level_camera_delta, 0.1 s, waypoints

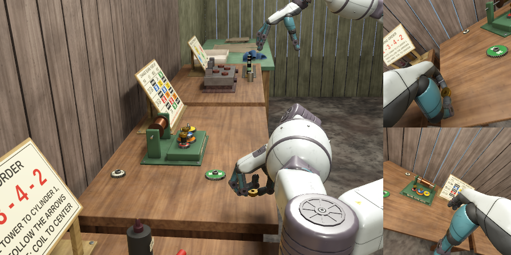R 331 251 1592, 0 100 0, -95 0 32, 119, tips 21 -14 152, 30 130 154, 6 130 155. L 151 580 1008, 0 100 1, 100 0 6, 11, tips 24 -35 133, 26 -78 136, 9 -55 79. Camera 1483, -1 34 94, 100 4 0

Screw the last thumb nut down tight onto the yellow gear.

R499501501500500500500t500500500 L474465560501500500489t501493497i502508496m500500499
